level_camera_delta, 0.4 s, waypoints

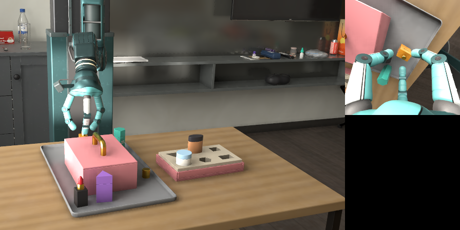R -233 431 1265, -4 99 -9, -29 8 95, 46, tips 0 -32 152, 27 16 153, -27 15 153. Base. Camera 514, 1 29 96, 100 -5 0

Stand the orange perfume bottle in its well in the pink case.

R500507500500500500499t500501500i499499500m501499500 B500500500
